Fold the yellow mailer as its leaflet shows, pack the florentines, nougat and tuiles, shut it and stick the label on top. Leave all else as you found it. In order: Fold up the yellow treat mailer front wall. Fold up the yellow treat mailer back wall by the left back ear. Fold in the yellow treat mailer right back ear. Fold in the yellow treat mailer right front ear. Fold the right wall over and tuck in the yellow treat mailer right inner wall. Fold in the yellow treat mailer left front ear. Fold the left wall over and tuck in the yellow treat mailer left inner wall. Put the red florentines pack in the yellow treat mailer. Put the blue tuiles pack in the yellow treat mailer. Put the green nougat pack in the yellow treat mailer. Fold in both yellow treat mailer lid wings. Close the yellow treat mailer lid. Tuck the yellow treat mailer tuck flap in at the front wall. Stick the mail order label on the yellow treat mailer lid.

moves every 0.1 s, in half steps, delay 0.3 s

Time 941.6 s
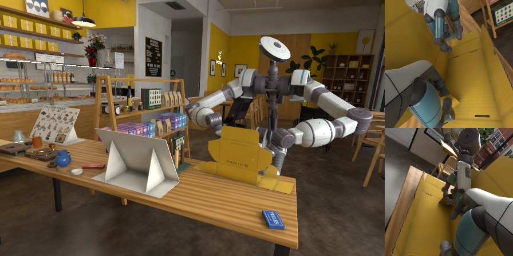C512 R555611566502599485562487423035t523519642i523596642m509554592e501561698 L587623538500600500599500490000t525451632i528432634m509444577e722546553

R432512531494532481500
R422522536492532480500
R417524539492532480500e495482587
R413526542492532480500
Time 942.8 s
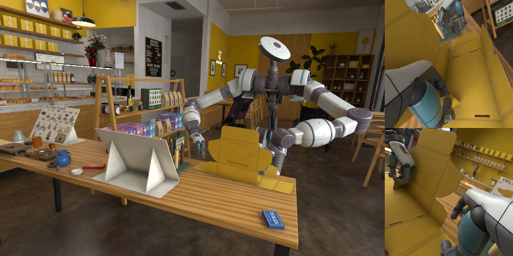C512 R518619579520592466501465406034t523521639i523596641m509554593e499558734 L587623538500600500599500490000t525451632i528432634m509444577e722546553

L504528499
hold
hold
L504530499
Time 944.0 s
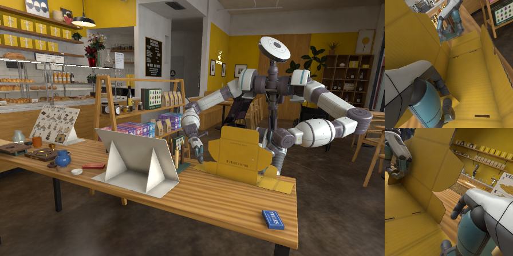C512 R516624575520592466501465406034t523521639i523596641m509554593e501562728 L587623538500600500599500490000t525451632i528432634m509444576e722546553

R543514466
R539506503503500499500
R526506534504498495500e493488527
R526502547506496496500 L504528499
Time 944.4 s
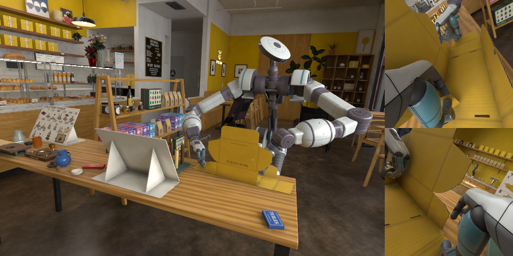C512 R520627567519592466500465406034t523521639i523596641m509554593e503567722 L587623538500600500599500490000t525451632i528432634m509444576e722546553

R536500542505494498500
R547496529505492504500i500499500
R548498521506490513500
R545498509506488519500i500498500
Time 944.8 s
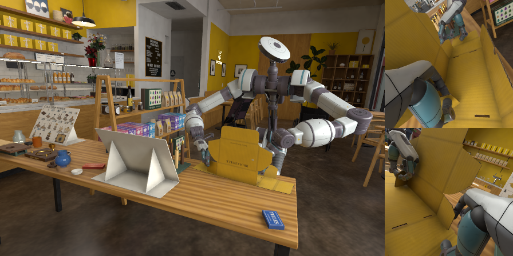C512 R527627574521592468501467405034t523521639i523597641m509554593e503567726 L587623538500600500599500490000t525451632i528432634m509444576e722546552

R540500501505488523500
R536500493504490520500i500498499
R533502490504494514500
R527504488504496508500i500502500
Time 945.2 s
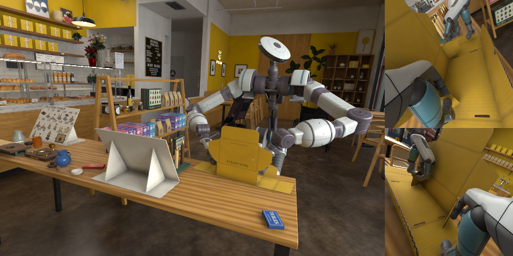C512 R536626578514595473510471405034t523521639i523595641m509554593e503567728 L587623538500600500599500490000t525451632i528432634m509444576e722546552

R520506490
R513506492i499504501
R508504494
R499492502503500503500i499505501
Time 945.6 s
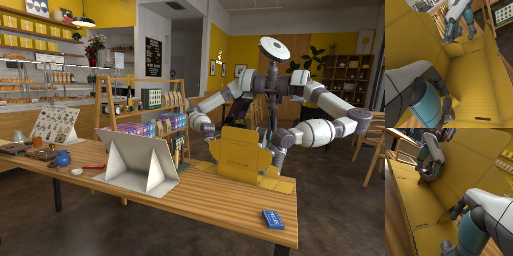C512 R540625578507596474515473405032t523521639i524592640m509554593e505569726 L587623538500600500599500490000t525451632i528432634m509444576e722546552

R490472511505504504500i499505500
R491438525509504510500
R501418534513504511500i500501500
R531436545514504509500i500499500
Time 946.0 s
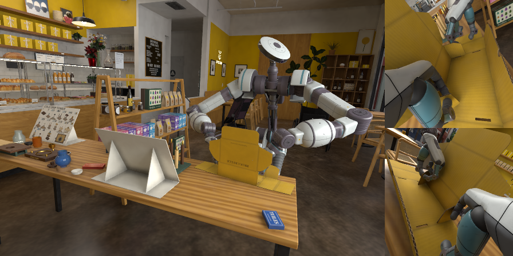C512 R540624578507596474514474405034t523521639i523595641m509554593e505570727 L587623538500600500599500490000t525451632i528432634m509444576e722546553

R554472551513502506500i500498500
R562506547511502504500
R548522533508502503500e508510507
R530550517
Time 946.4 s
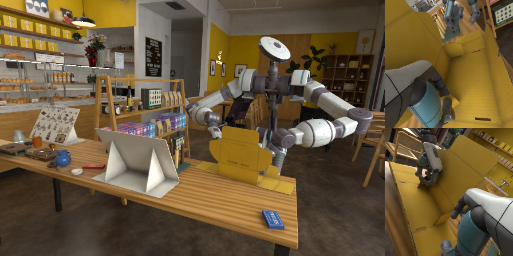C512 R543611587500598481512481402035t523521639i523597640m509554593e502564729 L587623538500600500599500490000t525451632i528432634m509444576e722546552

R514566503
R506578494
R502582488502496501500
R489558471504484499500t502502500 L498530506
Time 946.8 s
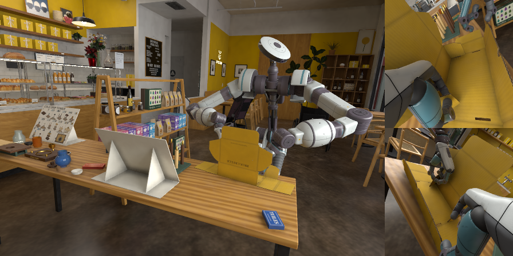C512 R552616593498599485511485402034t523521639i523596640m509554593e504566732 L587623538500600500599500490000t525451632i528432634m509444576e722546553

R473512461506470500500
R468480453504462499500
R479482450504460499500
R494482445507460498500
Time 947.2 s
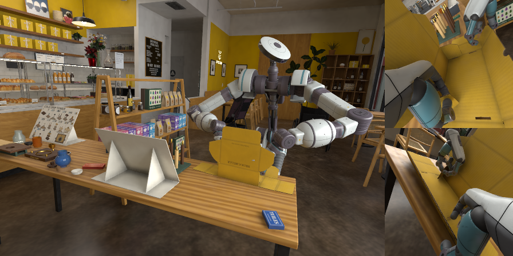C512 R551627591498599488518489402034t523521639i523596640m509554593e506571730 L587623538500600501600500490000t525452632i528433634m509444576e722546553

R508484446509460499500
R527482446508460496500t499500500
R541484449508460496500
R553488457508462496500
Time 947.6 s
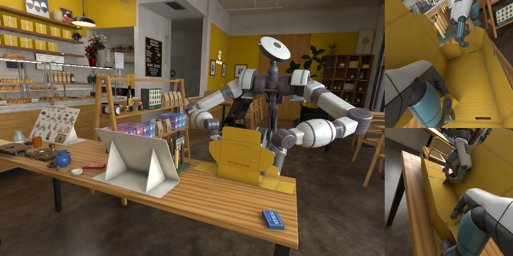C512 R549624582501600492544493411034t524520639i523596640m509554593e501564717 L587623538500600501600500491000t525452632i528433634m509444576e722546553

R560492468505464498500
R563502482508468496500e515506438
R564506493511472493500e515506444
R559514501511478491500t500501499
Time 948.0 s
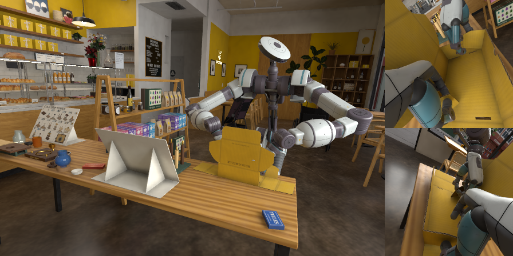C512 R558621573504600497567495426035t523520639i523596640m509554593e502564700 L587623538500600501600500491000t525452632i528433634m509444576e722546553

R553518506511484491500
R543522511511492493500t501501500
R530516510508498494500t501501500
R508488503501510503500
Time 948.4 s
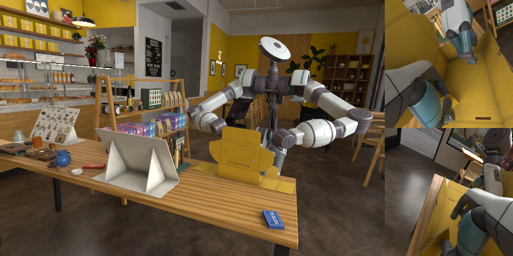C512 R571622572508600504579496439034t522520639i523596640m509554593e505565689 L587623538500600501600500491000t525452632i528433634m509444576e722546553

R484454490494520511500
R471432481490524518500t501500500
R465434486488526515500
R439454500489526507500
